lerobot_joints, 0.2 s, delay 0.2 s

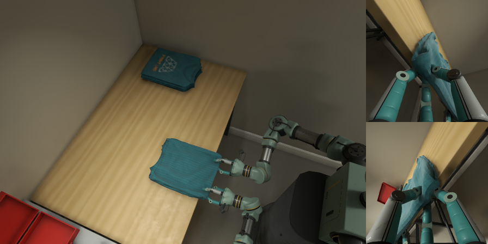R joints 68 27 -105 113 17 -109 -41, 603 -89 9, 98 0 -18, -18 0 -98, 6, tips 0 -15 148, 7 5 147, -9 6 148. L joints 63 26 -98 112 13 -107 -47, 604 79 11, 99 0 -17, 17 0 99, 4, tips 0 12 148, 5 -8 146, -6 -7 145. Torso joints 265. Base. Camera 520 492 1297, 23 -49 -84, -92 -39 -3
{"right_j1.pos": 67.7, "right_j2.pos": 26.9, "right_j3.pos": -104.8, "right_j4.pos": 112.8, "right_j5.pos": 16.5, "right_j6.pos": -109.0, "right_j7.pos": -40.9, "right_grip.pos": 5, "right_thumb_x.pos": 0.0, "right_thumb_y.pos": -14.8, "right_thumb_z.pos": 147.7, "right_index_x.pos": 6.8, "right_index_y.pos": 4.9, "right_index_z.pos": 147.5, "right_middle_x.pos": -8.8, "right_middle_y.pos": 5.9, "right_middle_z.pos": 147.9, "left_j1.pos": 62.8, "left_j2.pos": 26.3, "left_j3.pos": -98.2, "left_j4.pos": 111.9, "left_j5.pos": 13.1, "left_j6.pos": -107.3, "left_j7.pos": -47.3, "left_grip.pos": 3, "left_thumb_x.pos": 0.0, "left_thumb_y.pos": 12.3, "left_thumb_z.pos": 148.0, "left_index_x.pos": 4.7, "left_index_y.pos": -7.7, "left_index_z.pos": 146.3, "left_middle_x.pos": -6.1, "left_middle_y.pos": -7.1, "left_middle_z.pos": 145.4, "t1.pos": 265.3, "forward.pos": 0.0, "left.pos": 0.0, "turn_left.pos": 0.0}

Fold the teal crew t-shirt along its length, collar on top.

{"right_j1.pos": 68.2, "right_j2.pos": 27.1, "right_j3.pos": -104.4, "right_j4.pos": 113.3, "right_j5.pos": 17.2, "right_j6.pos": -109.1, "right_j7.pos": -41.3, "right_grip.pos": 0, "right_thumb_x.pos": 0.0, "right_thumb_y.pos": 0.8, "right_thumb_z.pos": 140.0, "right_index_x.pos": -12.1, "right_index_y.pos": -6.7, "right_index_z.pos": 134.8, "right_middle_x.pos": 10.5, "right_middle_y.pos": -5.8, "right_middle_z.pos": 135.4, "left_j1.pos": 63.2, "left_j2.pos": 26.5, "left_j3.pos": -97.7, "left_j4.pos": 112.6, "left_j5.pos": 13.8, "left_j6.pos": -107.5, "left_j7.pos": -47.7, "left_grip.pos": 0, "left_thumb_x.pos": 0.0, "left_thumb_y.pos": -5.3, "left_thumb_z.pos": 139.1, "left_index_x.pos": -10.0, "left_index_y.pos": 5.8, "left_index_z.pos": 135.3, "left_middle_x.pos": 7.2, "left_middle_y.pos": 4.2, "left_middle_z.pos": 136.0, "t1.pos": 265.3, "forward.pos": -0.2, "left.pos": 0.0, "turn_left.pos": 0.0}
